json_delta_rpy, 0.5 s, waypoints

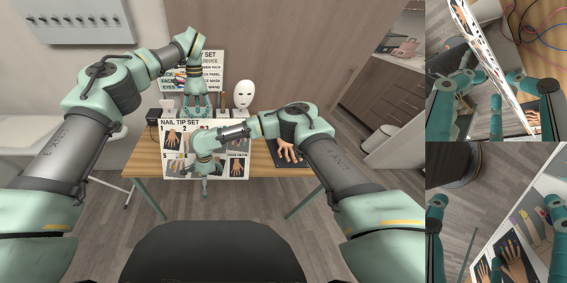R 445 30 915, 0 0 -100, 100 0 0, 142, tips 0 -83 147, 71 41 146, -71 41 146. L 612 61 1149, -11 -1 -99, 99 7 -11, 37, tips 0 26 147, 24 -13 147, -24 -13 147. Base. Head 0 45. Camera 109 -2 1487, 70 0 -71, 0 -100 0

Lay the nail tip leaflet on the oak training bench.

{"right": {"position": {"x": 31.7, "y": 1.6, "z": -1.6}, "rotation": {"roll": 0.2, "pitch": -2.6, "yaw": 0.3}, "thumb": {"thumb_x": 0.0, "thumb_y": 0.1, "thumb_z": 0.0}, "index": {"index_x": 0.0, "index_y": -0.2, "index_z": -0.1}, "middle": {"middle_x": 0.0, "middle_y": 0.1, "middle_z": -0.1}}, "left": {"position": {"x": -2.8, "y": 138.0, "z": 2.9}, "rotation": {"roll": 0.1, "pitch": -2.2, "yaw": 16.5}, "grip": 0.25, "thumb": {"thumb_x": 0.0, "thumb_y": -0.1, "thumb_z": 0.0}, "index": {"index_x": -1.2, "index_y": 0.0, "index_z": 0.0}, "middle": {"middle_x": 1.3, "middle_y": 0.0, "middle_z": 0.0}}, "base": {"forward": 0.1, "left": 0.0, "turn_left": 0.0}}
